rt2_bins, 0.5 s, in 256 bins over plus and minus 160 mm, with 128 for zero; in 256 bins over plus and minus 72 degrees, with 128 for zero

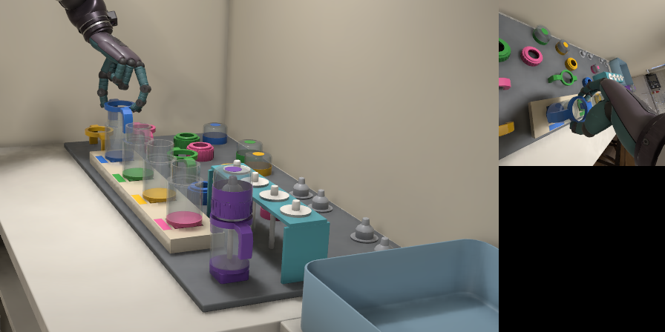R 547 209 950, -16 -16 -97, 72 -69 0, 54, tips 16 12 124, 24 81 126, 6 81 125, -10 43 56, -22 42 51. Base. Camera 102 -1340 1315, 41 87 -29, 91 -41 4

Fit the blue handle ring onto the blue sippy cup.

0 128 129 109 129 128 128 150 128 128 128 128 128 128 128 128 128 128 128 128 128 128 128 128 128 128
